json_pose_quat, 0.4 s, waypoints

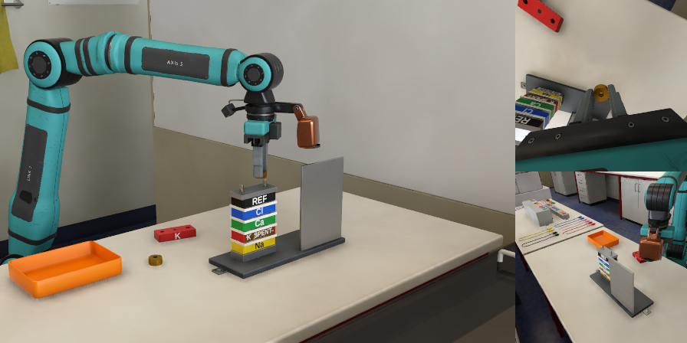R 735 83 143, 0 0 -100, -21 98 0, 25. Camera 1418 -1216 521, -45 85 -25, 88 47 0
{"arm": {"position": [0.735, 0.083, 0.143], "rotation": [0.002, 0.106, -0.994, 0.001], "gripper": 0.025}}

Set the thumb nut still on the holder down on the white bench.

{"arm": {"position": [0.717, 0.113, 0.040], "rotation": [0.000, -0.168, -0.986, 0.000], "gripper": 0.000}}
